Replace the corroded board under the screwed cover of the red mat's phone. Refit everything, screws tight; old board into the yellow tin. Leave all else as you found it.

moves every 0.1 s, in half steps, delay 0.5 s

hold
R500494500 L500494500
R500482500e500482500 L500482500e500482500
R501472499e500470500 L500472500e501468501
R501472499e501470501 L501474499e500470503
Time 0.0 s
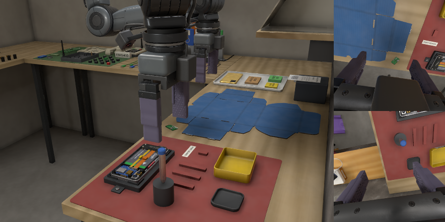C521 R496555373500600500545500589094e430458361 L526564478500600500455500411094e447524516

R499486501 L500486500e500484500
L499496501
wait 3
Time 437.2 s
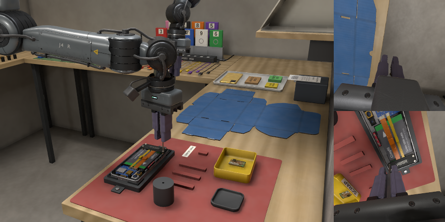C521 R493589431500600500430500571012e405522442 L503576529492599485410500544010e512470605

R500502500500608500500
R500502500500606500500
R500502500500606500500e521498518
R500502500500606500500
R500502500500606500500
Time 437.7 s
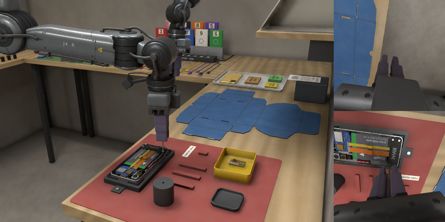C521 R493589431500600500516500599012e404522445 L503576529492599485410500544010e512470605

R500502500500608500500
R500502500500608500500
R500502500500606500500
R500502500500602500500e517494517
R500502500500586500500e503500503
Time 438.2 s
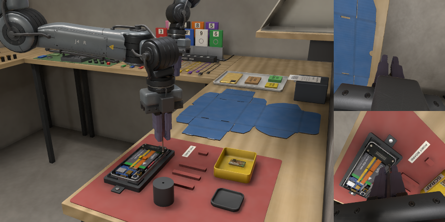C521 R493589431500600500596500527012e409522448 L503576529492599485410500544010e512470605

R499502499500568500500e501500501
R499502501500562500500e500500500
R500502500499560501500e497500497
R500502500500558500500e501500499
R500502500500554500500e501500501
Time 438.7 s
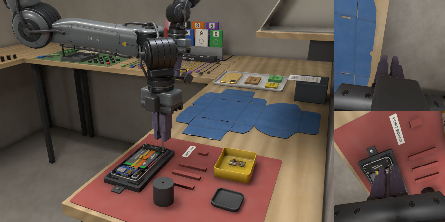C521 R493589431500600500575500434012e416520454 L503576529492599485410500544010e512470605

R500502500500528500500
R499500499500500500500
hold
R500500500500496500500
hold
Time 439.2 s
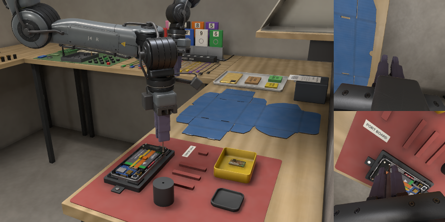C521 R493589431500600500526500403012e416520454 L503576529492599485410500544010e512470605

hold
R500496500
R500490500500496500500
R501490501500476500500
R503494503500450500500
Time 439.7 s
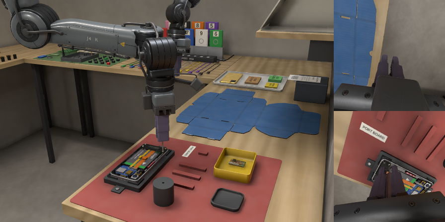C521 R493589431500600500522500402012e416520454 L503576529492599485410500544010e512470605

R501498504500424500500
R504500504500404500500
R503500506501398501500
R503500506500396500500
R504500507501396499500
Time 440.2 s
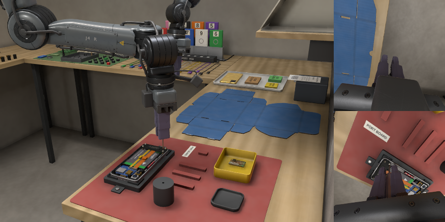C521 R493588431500600500535500406012e415520451 L503576529492599485410500544010e512470605

R503500506501400499500
R503498506500418500500
R501500504500440500500
R501500501500466500500
hold
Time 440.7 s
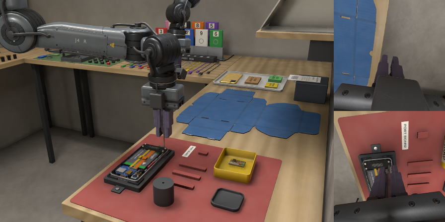C521 R494588433500600499596500472012e409522447 L503576529492598485410500544010e512470605

hold
hold
hold
hold
hold
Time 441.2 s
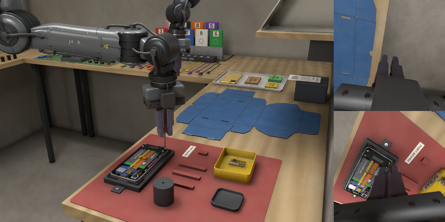C521 R494588434500600500595500530012e406522446 L503576529492599485410500544010e512470605

R501502501
R501506501
R501506501
R500506500
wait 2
R497502500
hold
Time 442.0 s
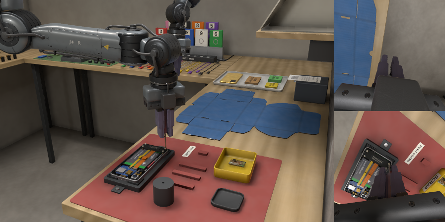C521 R495588434500600500595500530012e406522446 L503576529492599485410500544010e512470605

R496500501
hold
R500502500
R500504500
R500502500
hold
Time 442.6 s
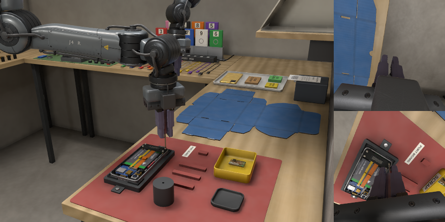C521 R495589434501600500595500530012e406522446 L503576529492599485410500544010e512470605

hold
R501502499501526501500
R501502499501556501500
R501504499500582500500
R500504500499600499500
R500504500499608499500
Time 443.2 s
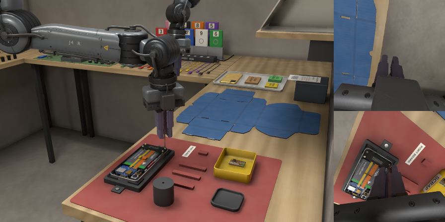C521 R494589434500600500596500530012e406522446 L503576529492599485410500544010e512470605

R500504500500612500500
R500504500500612500500e526494523
R500504500499612499500
R500504500499612499500e521492527
R500504500500608500500e509496514
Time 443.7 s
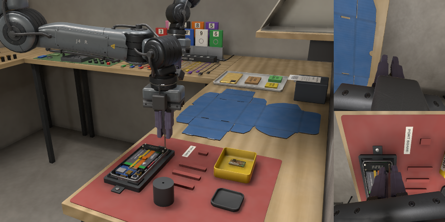C521 R495589434500600500593500463012e409522448 L503576529492599485410500544010e512470605

R500504500500590500500e503500508
R500504500500568500500e501500507
R500502500500538500500
hold
hold
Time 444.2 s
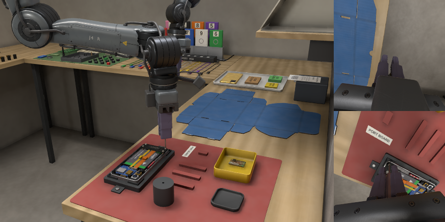C521 R495589434500600500513500401012e416520453 L503576529492599485410500544010e512470605

R499498501499494499500
R499494501499484499500
R500494500500466500500
R501496499500444500500
R501498499501420499500
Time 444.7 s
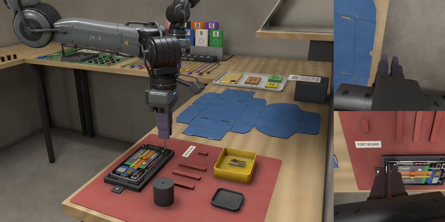C521 R495589434499600500472500404012e417519454 L503576529492599485410500544010e512470605

R500500500503402500500
R499500499500396500500
R500500500500394500500
R500500500500394500500
R500500500501394499500
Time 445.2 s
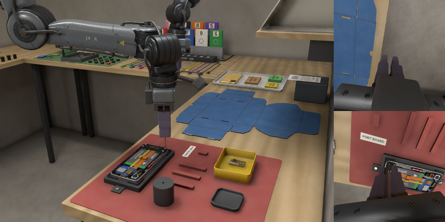C521 R495588434500600500506500400012e414520451 L503576529492599485410500544010e512470605

R500500500503394500500
R499500501500394500500
R500498500500392500500
R500500500500392500500
R503500500500394500500
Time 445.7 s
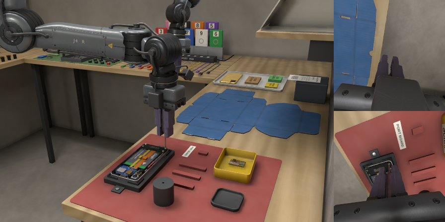C521 R495588434500600499583500444012e408522446 L503576529492599485410500544010e512470605

R500500500500394500500
R500500500501394501500
R500500500501392501500
R501500501501392499500
R500500500500394500500
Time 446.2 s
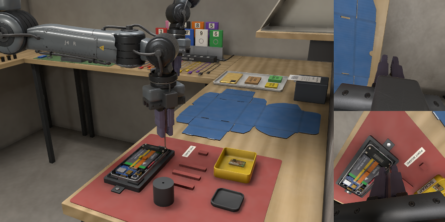C521 R495588434500600500585500552012e405522444 L503576529492599485410500544010e512470605

R497500500500394500500
R500500500500392500500e523498480
R500500500500392500500
R501498499501394501500
R501500501501394501500
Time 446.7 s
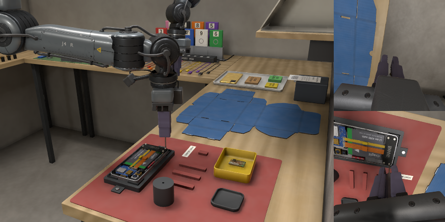C521 R495588434501600500498500600012e406522442 L503576529492599485410500544010e512470605

R501500501500394500500
R499500499500394500500e523488466
R499500499500394500500e513492482
R500500500500392500500e504498496
R500500503500392500500e501500501
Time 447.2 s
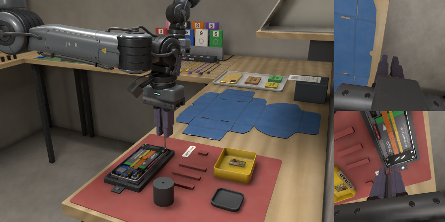C521 R495588434500600500413500549012e411521437 L503576529492599485410500544010e512470605

R500500500500394500500e503498497
R500500500500396500500e503498494
R501500499500412500500e500500500
R500500500500436500500e497502506
R499500501500466500500
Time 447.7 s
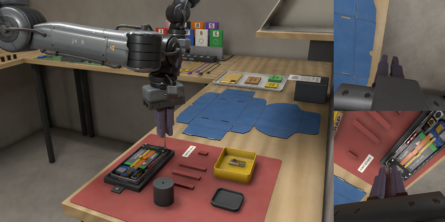C521 R494588434500600500413500450012e416519430 L503576529492599485410500544010e512470605

hold
R501500499500498500500
hold
hold
hold
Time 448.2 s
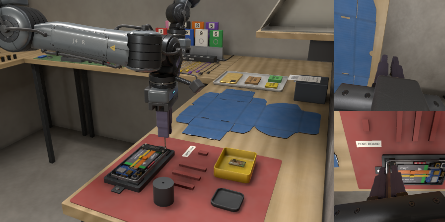C521 R494588434500600500475500403012e416519430 L503576529492599485410500544010e512470605

hold
hold
R501502499
R501504499
R500504500
R500504500
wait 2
